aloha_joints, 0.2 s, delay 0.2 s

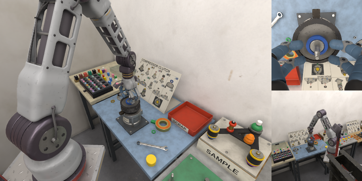R joints 27 28 122 0 30 -68, 655 -204 188, 0 0 -100, 75 66 0, 48, tips 18 -32 131, 18 32 131, -18 32 131, -18 -32 131. Torso joints 478. Base. Camera -16 -313 709, 82 9 -56, 7 -100 -6
[0.466, 0.485, 2.130, 0.007, 0.526, -1.191, 0.38, 0.018, -0.032, 0.131, 0.018, 0.032, 0.131, -0.018, 0.032, 0.131, -0.018, -0.032, 0.131, 0.478, 0.000, 0.000, 0.000]

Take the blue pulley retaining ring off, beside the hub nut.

[0.466, 0.529, 2.137, 0.005, 0.474, -1.189, 0.33, 0.018, -0.028, 0.131, 0.018, 0.027, 0.131, -0.018, 0.027, 0.131, -0.018, -0.027, 0.131, 0.479, 0.000, 0.000, 0.000]
